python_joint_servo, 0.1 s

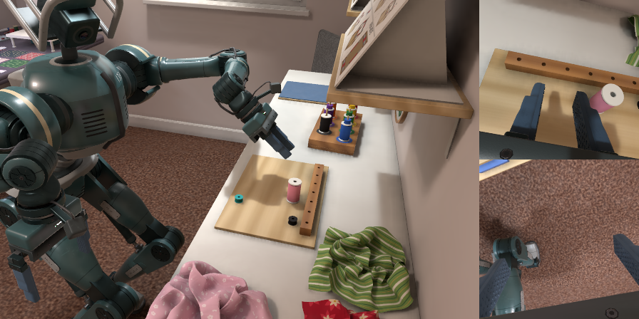R joints -1 92 18 116 -81 104 -152, 336 -423 60, 0 0 -100, 0 -100 0, 110. L joints 96 26 -86 99 -131 85 78, 595 77 102, 75 6 -66, 8 -100 0, 31. Torso joints 220. Base. Camera 793 -769 571, -31 81 -50, 93 37 3
right.servo_j([-0.015, 1.599, 0.311, 2.024, -1.414, 1.823, -2.662])
right.gripper.move(0.110)
left.servo_j([1.681, 0.449, -1.503, 1.724, -2.279, 1.479, 1.362])
left.gripper.move(0.031)
torso.move(0.220)
base.move(0.000, 0.000, 0.000)

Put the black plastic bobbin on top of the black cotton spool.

left.servo_j([1.662, 0.280, -1.518, 1.616, -2.322, 1.502, 1.418])
